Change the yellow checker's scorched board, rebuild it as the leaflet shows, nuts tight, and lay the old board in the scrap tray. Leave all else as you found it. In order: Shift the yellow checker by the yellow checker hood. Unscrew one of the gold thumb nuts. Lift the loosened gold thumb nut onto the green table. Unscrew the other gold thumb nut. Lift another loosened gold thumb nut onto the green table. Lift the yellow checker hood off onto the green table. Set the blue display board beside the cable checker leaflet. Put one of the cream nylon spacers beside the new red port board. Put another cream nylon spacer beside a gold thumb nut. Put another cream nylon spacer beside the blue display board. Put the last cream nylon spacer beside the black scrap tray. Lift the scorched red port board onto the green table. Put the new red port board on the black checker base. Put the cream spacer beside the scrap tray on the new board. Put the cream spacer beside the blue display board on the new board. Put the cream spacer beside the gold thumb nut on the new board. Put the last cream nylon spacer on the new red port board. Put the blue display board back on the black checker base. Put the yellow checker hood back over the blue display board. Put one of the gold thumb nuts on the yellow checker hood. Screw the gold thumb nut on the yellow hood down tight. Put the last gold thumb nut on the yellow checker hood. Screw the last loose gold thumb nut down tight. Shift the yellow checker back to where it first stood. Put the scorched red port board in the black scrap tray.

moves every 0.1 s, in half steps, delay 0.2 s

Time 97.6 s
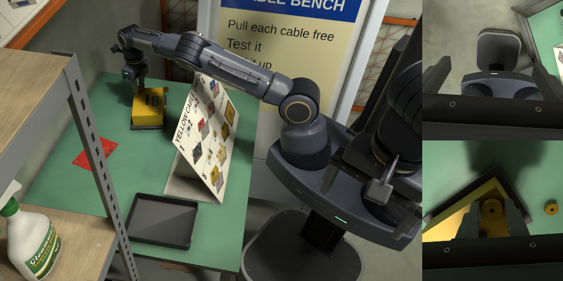C548 R439730516501600500568499573032e493649463 L563623320500600500425500566110e633593344

R503498501500614500500
R502498499501616502500
R502498499501616502500
R504498498500614500500
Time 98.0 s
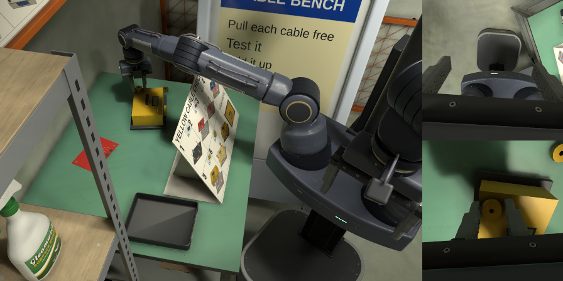C548 R439730516501600500600499509032e492651462 L563623320500600500425500566110e633592344

R503498501498614501500e496516495
R503498501501616502500
R503498501501616502500
R502496499500616500500
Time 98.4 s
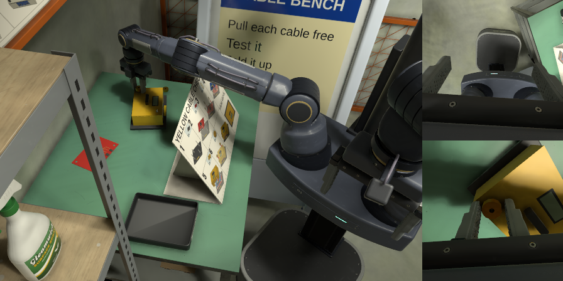C548 R439730516500600499573500432032e491653460 L564623320500600500425500566110e633592344

R503498501500616500500
R503498501500616500500
R502498499501590502500
R502496499500546500500
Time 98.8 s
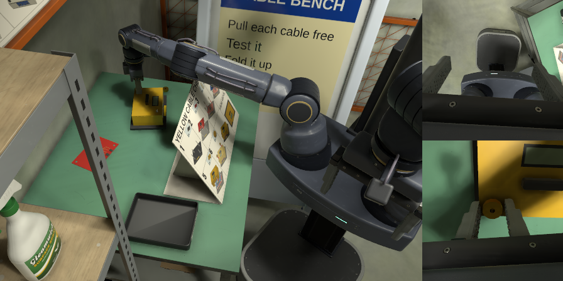C548 R439730516500600500499500400032e491654460 L564623320500600500425500566110e633592344

R503496501500512500500
hold
R504498498500500500468
R504498498
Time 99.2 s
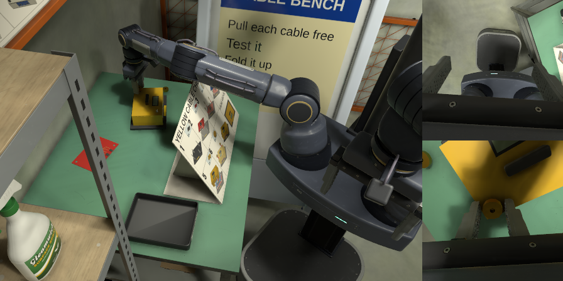C548 R439730516500600500468500405032e490655459 L564623320500600500425500566110e633592344

hold
hold
hold
hold
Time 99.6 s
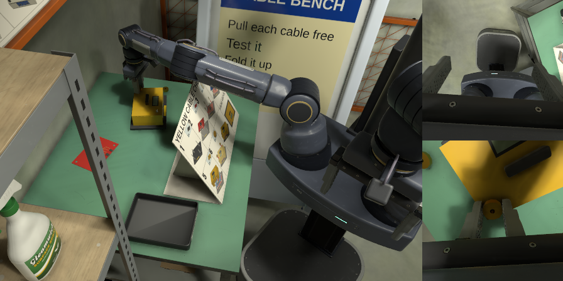C548 R439730516500600500468500405023e490654459 L564623320500600500425500566110e633592344

R503498501501476502500e496506497
R503498501501430502500
R503498501500398500500
R502498499500384500500
